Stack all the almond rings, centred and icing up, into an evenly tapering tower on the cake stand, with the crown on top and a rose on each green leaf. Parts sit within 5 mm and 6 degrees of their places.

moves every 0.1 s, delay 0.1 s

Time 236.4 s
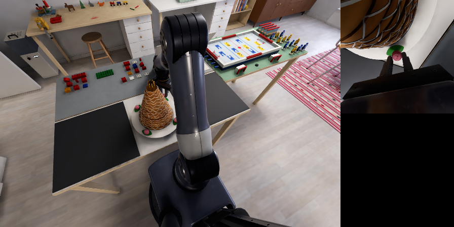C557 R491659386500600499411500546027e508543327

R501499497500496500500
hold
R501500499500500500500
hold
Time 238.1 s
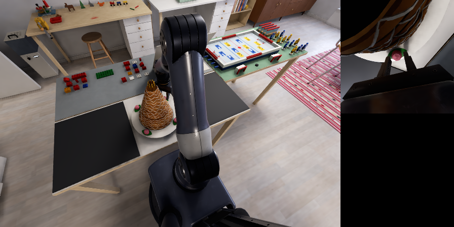C557 R492662385500600500409500540038e509542328

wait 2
R501489499
R503478500
R514470501
R527469503500500500540
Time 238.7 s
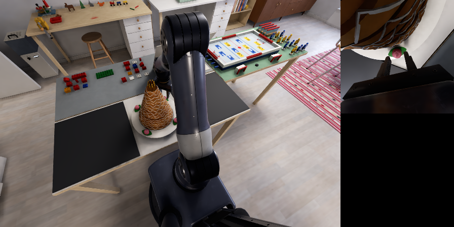C557 R492657385500600500409500540038e510540325

R537468505500500500540
R541470506500500500540
R542471506500500500540
R542471506500500500533
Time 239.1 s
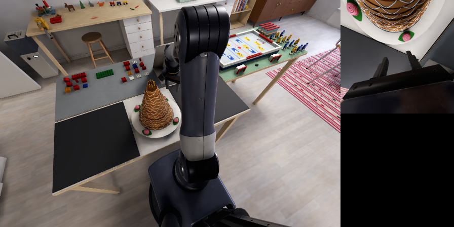C557 R506645387500600501409500541057e517536319

R538474504
R533478504
R525484503
R517488502
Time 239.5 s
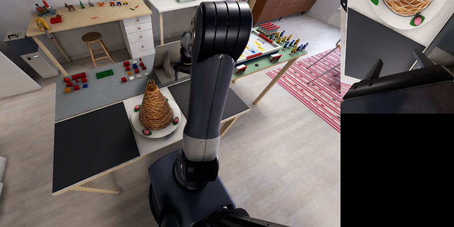C557 R523634389499600501409499541090e523534315

R508494501
hold
hold
hold
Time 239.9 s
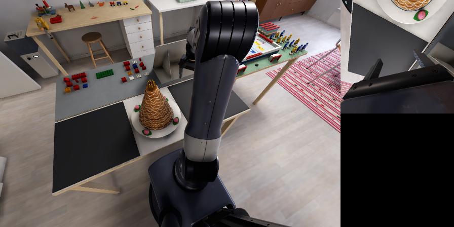C557 R527631390500600501409500541090e525534314

hold
hold
hold
R499500499
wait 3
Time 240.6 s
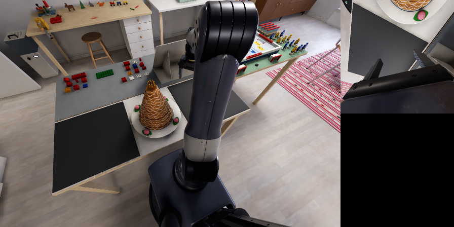C557 R527631390500600500409500541090e525534314

hold
hold
hold
hold
